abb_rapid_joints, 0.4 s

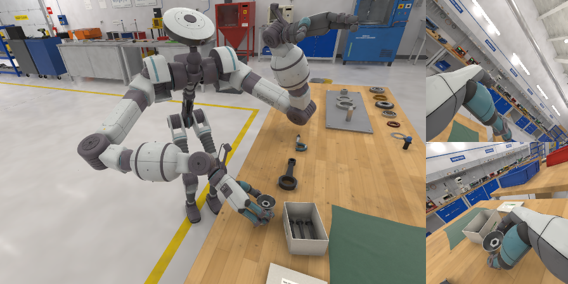R joints 97 44 -72 102 -145 40 -71, 873 -27 39, 25 77 -59, 95 -31 0, 56, tips 22 15 153, 30 92 154, 6 90 155. L joints 93 31 -16 129 8 -91 107, 746 229 532, 88 -46 -7, -47 -86 -22, 119, tips 21 13 152, 30 -130 154, 6 -130 154. Torso joints 348. Camera 1308 -348 622, -80 29 -52, 37 93 -6
T_ROB_R: MoveAbsJ [97.0,43.7,-72.2,102.4,-145.3,40.2,-70.5], vmax, fine, tool0;
T_ROB_R: g_MoveTo 55.6;
T_ROB_R: Set_thumb [21.7,15.2,153.1];
T_ROB_R: Set_index [29.7,92.3,154.2];
T_ROB_R: Set_middle [6.0,90.1,154.7];
T_ROB_L: MoveAbsJ [93.1,31.1,-15.6,129.0,7.8,-90.7,107.4], vmax, fine, tool0;
T_ROB_L: g_MoveTo 119.0;
T_ROB_L: Set_thumb [21.4,13.5,151.9];
T_ROB_L: Set_index [29.9,-129.6,153.6];
T_ROB_L: Set_middle [5.8,-130.1,154.5];
Set_torso [348.3];

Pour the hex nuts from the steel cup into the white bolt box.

T_ROB_R: MoveAbsJ [97.6,43.8,-72.1,102.8,-144.6,40.8,-70.7], vmax, fine, tool0;
T_ROB_R: g_MoveTo 37.3;
T_ROB_R: Set_thumb [23.4,46.8,148.1];
T_ROB_R: Set_index [29.9,73.6,150.3];
T_ROB_R: Set_middle [5.9,83.5,152.4];
